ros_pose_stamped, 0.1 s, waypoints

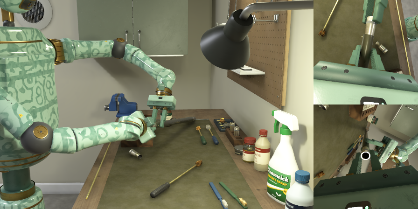R 477 193 1053, 7 97 -21, -57 21 79, 23. L 484 272 1039, -6 -54 -84, -99 12 -1, 28. Base. Camera 827 -1016 1397, -25 95 -20, 97 26 -1
right_pose: {position: {x: 0.4774, y: 0.1933, z: 1.0535}, orientation: {x: -0.211, y: 0.749, z: 0.590, w: 0.215}}
right_gripper: {position: 0.0232}
left_pose: {position: {x: 0.4845, y: 0.2719, z: 1.0389}, orientation: {x: 0.634, y: -0.719, z: 0.192, w: 0.210}}
left_gripper: {position: 0.0278}
base: {forward: 0.0000, left: 0.0000, turn_left: 0.000}

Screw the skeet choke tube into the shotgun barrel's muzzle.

right_pose: {position: {x: 0.4758, y: 0.1934, z: 1.0528}, orientation: {x: 0.059, y: 0.777, z: 0.627, w: 0.000}}
right_gripper: {position: 0.0002}
left_pose: {position: {x: 0.4857, y: 0.2724, z: 1.0418}, orientation: {x: 0.626, y: -0.724, z: 0.198, w: 0.213}}
left_gripper: {position: 0.0005}
base: {forward: -0.0001, left: -0.0002, turn_left: 0.000}
